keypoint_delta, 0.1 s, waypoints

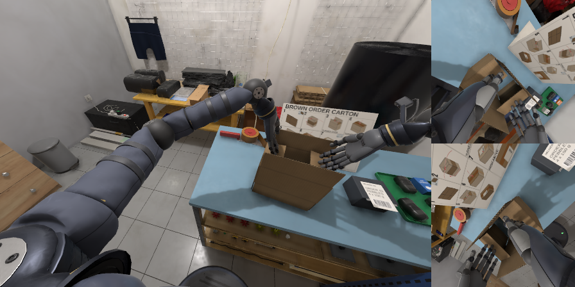R 350 320 355, -88 24 42, 28 96 5, 28, tips 55 104 75, 27 141 100, 7 152 103, -18 145 97, -40 122 85. L 280 321 384, 90 23 -36, 16 -96 -23, 28, tips 55 -104 74, 27 -143 97, 4 -150 106, -17 -145 98, -40 -122 86. Base. Head 17 43. Camera 1399, 0 68 73, 100 0 0

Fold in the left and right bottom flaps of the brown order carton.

R482542505511547504521534497t500500500i500503496m496500500r500499501 L525542488499541509480543518t500500500i500501501m501496493r500500500l500500499 B500500500 E500500
